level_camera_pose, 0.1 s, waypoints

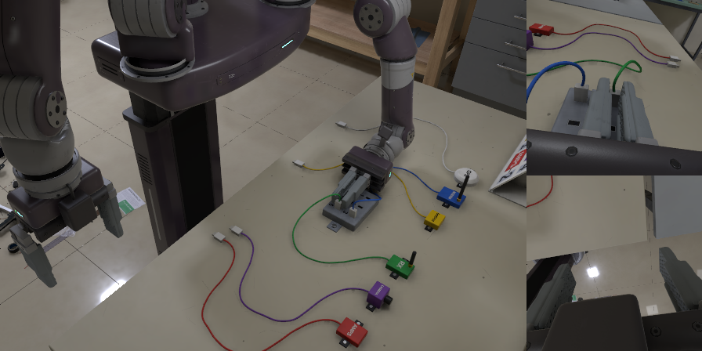R -238 490 405, 0 100 0, -63 0 -78, 94. L 160 675 691, -62 17 -76, -78 -1 63, 13. Base. Camera 717, 0 66 75, 100 0 0
R440623351500600500437500422094 L540669423438517424422499563013 B500500500

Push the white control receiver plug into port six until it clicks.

L540669423439518423422499562000
